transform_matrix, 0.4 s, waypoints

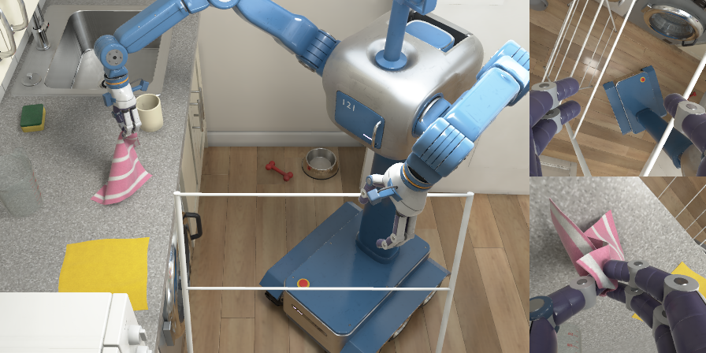R 602 -445 182, 11 19 -98, 2 98 19, 0, tips 0 -15 143, 12 -4 139, -12 -5 144. L 529 302 426, 12 -27 -95, -38 -90 21, 76, tips 0 51 146, 12 -42 147, -12 -42 147. Camera 1139 617 1304, -46 -46 -76, -71 71 0
right matrix: -0.993 0.021 0.114 0.602 0.043 0.981 0.189 -0.445 -0.108 0.192 -0.975 0.182; gripper: 0.000; thumb: 0.000 -0.015 0.143; index: 0.012 -0.004 0.139; middle: -0.012 -0.005 0.144
left matrix: 0.916 -0.381 0.123 0.529 -0.337 -0.901 -0.274 0.302 0.215 0.209 -0.954 0.426; gripper: 0.076; thumb: 0.000 0.051 0.146; index: 0.012 -0.042 0.147; middle: -0.012 -0.042 0.147

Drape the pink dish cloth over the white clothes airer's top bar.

right matrix: -0.994 0.009 0.110 0.604 0.042 0.953 0.300 -0.391 -0.102 0.303 -0.948 0.265; thumb: 0.000 0.009 0.130; index: 0.012 -0.010 0.136; middle: -0.012 -0.024 0.132
left matrix: 0.798 -0.580 0.163 0.535 -0.466 -0.765 -0.445 0.253 0.383 0.279 -0.881 0.459; gripper: 0.062; thumb: 0.000 0.044 0.145; index: 0.012 -0.037 0.147; middle: -0.012 -0.037 0.147
